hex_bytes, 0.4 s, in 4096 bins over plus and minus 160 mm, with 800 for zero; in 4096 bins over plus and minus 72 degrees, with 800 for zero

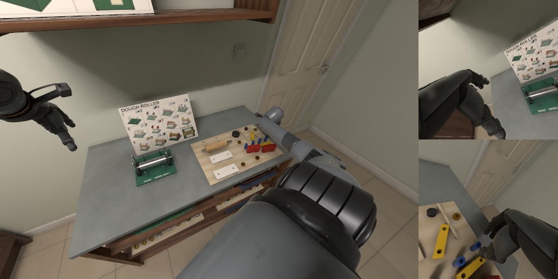R 387 615 678, 0 100 0, 66 0 75, 30, tips 17 24 124, 26 70 125, 6 70 125, -13 40 67. L -409 282 296, 0 100 0, 66 0 -75, 96, tips 17 13 122, 29 -106 123, 6 -107 125, -18 -107 121. Base. Head -41 45. Camera 713, 0 71 70, 100 0 0

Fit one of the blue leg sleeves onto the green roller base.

7E78218B07FD803804B04800800800800800800800800800800800800800800800800800800000800800800800800800800800800800800800800800800800800
